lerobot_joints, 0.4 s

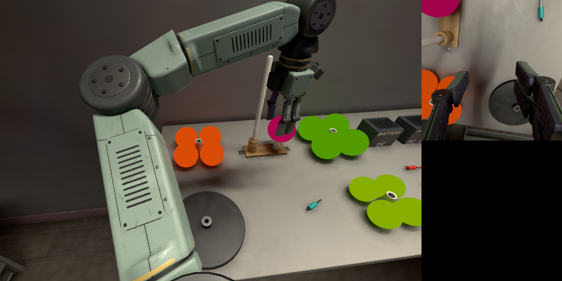R joints -24 115 74 95 62 102 1, 639 -231 256, -1 0 -100, -98 -21 1, 60. Torso joints 609. Base. Head -6 42. Camera 240 -9 565, 74 -8 -67, -11 -99 0
{"j1.pos": -24.3, "j2.pos": 115.3, "j3.pos": 73.9, "j4.pos": 94.9, "j5.pos": 62.2, "j6.pos": 102.4, "j7.pos": 0.6, "grip.pos": 50, "t1.pos": 608.9, "forward.pos": 0.0, "left.pos": 0.0, "turn_left.pos": 0.0, "pan.pos": -6.1, "tilt.pos": 42.0}

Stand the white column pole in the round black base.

{"j1.pos": -22.7, "j2.pos": 121.2, "j3.pos": 79.6, "j4.pos": 76.6, "j5.pos": 61.2, "j6.pos": 105.7, "j7.pos": -16.7, "grip.pos": 50, "t1.pos": 608.9, "forward.pos": 0.0, "left.pos": 0.0, "turn_left.pos": 0.0, "pan.pos": -6.1, "tilt.pos": 42.0}
